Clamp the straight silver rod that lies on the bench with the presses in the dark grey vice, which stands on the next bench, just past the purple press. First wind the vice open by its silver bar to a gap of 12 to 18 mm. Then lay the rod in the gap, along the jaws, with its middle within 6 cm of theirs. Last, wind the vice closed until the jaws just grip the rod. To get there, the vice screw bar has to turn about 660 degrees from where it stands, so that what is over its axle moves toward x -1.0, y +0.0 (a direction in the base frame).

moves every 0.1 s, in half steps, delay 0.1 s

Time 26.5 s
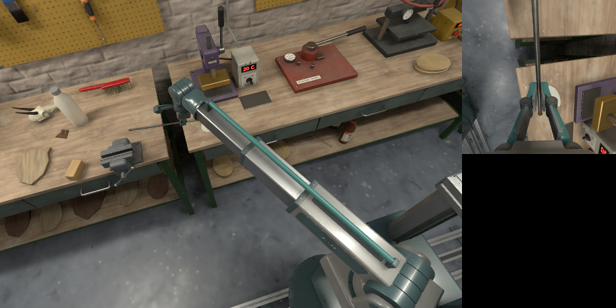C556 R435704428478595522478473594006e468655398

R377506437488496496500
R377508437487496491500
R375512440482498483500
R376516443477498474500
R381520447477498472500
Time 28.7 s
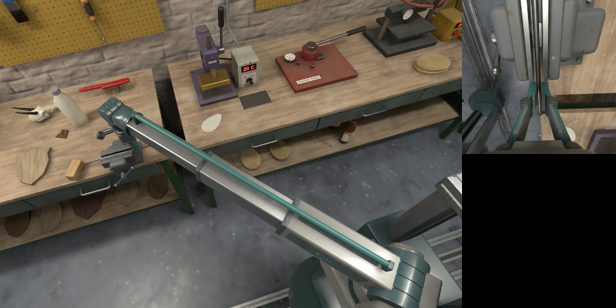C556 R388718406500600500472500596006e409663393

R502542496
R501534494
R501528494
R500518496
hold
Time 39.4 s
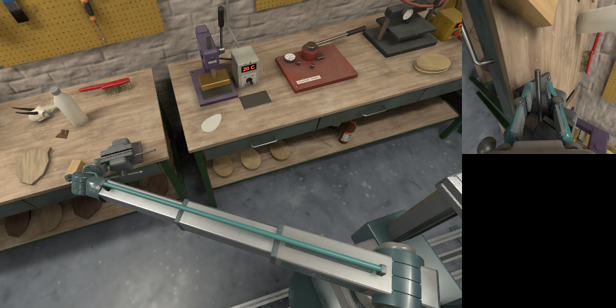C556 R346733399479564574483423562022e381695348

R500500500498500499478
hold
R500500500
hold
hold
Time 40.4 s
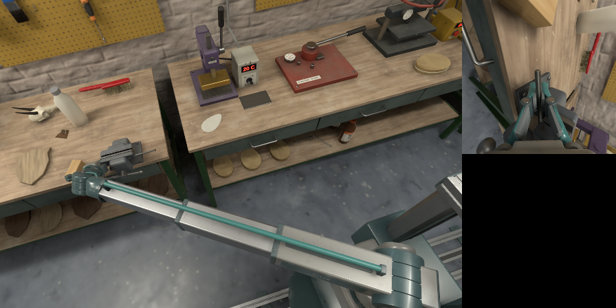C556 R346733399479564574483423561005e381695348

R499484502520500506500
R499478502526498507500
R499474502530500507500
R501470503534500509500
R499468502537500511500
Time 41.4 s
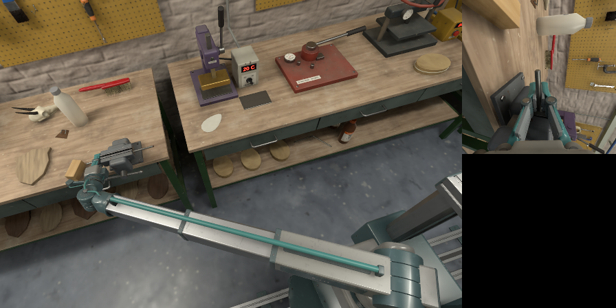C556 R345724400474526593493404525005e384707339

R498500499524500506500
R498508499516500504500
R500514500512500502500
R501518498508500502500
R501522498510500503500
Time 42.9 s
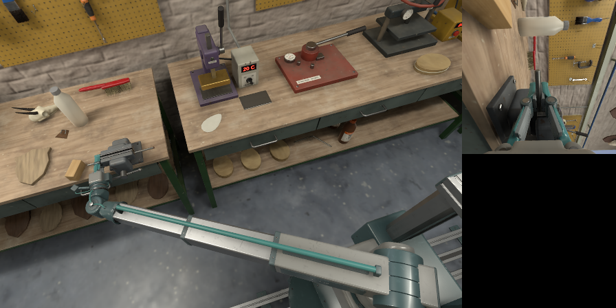C556 R345726400473499596500400499005e384722338

R496504498479500493500
R496502498478500495500
hold
hold
hold
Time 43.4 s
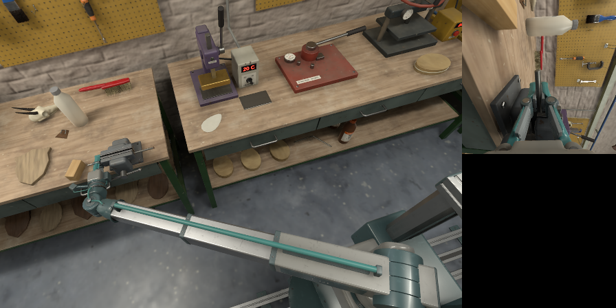C556 R345726400473509596498400509005e384717338

hold
R498500499500500500516
hold
hold
hold
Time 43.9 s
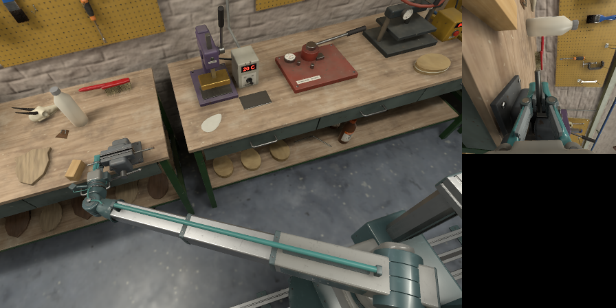C556 R345726399473510596498400510010e384717338

R502500501
hold
R502500496
R507498483
R512494465498500499500
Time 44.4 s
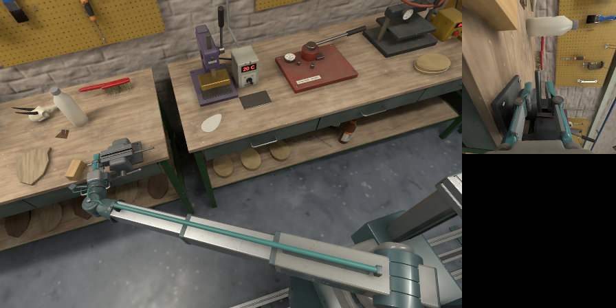C556 R345726399473510596498400510022e384717338

R519490447493500496500
R523486431487500495500
R527478415480500494500
R530470398474500493540
R533460388471500491540
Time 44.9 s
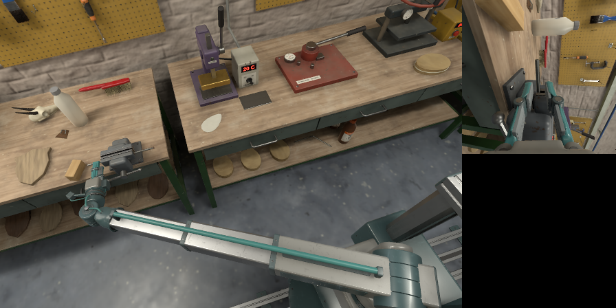C556 R349723386473518595495402517022e388712328

R535456380469498490540
R534456382469500490540
R532458390471500491534
R525466411476500494500
R519476435482500495500
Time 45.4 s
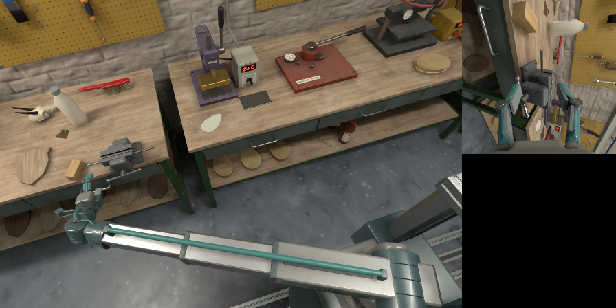C556 R356714363475539588489408538069e394693309

R511486463
hold
hold
hold
hold
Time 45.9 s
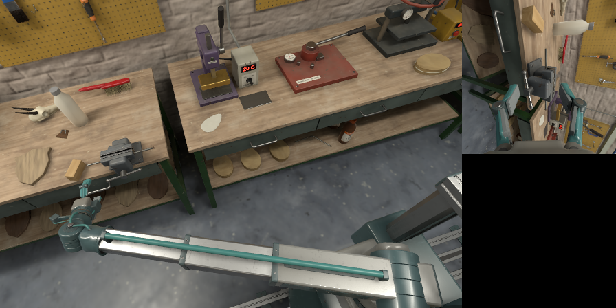C556 R358712356476545586488411543070e396686303

hold
hold
hold
hold
hold
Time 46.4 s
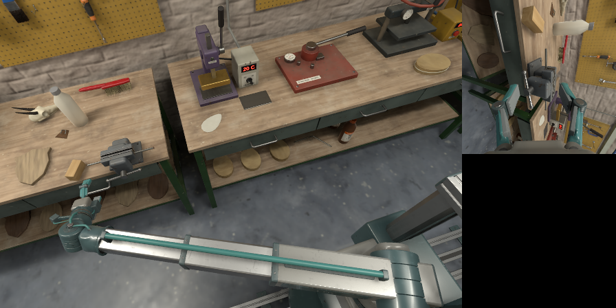C556 R358712356476545586488411543070e396686303

hold
hold
hold
hold
hold
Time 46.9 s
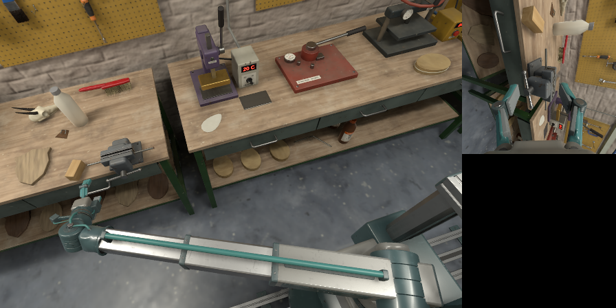C556 R358712356476545586488411543070e396686303

done
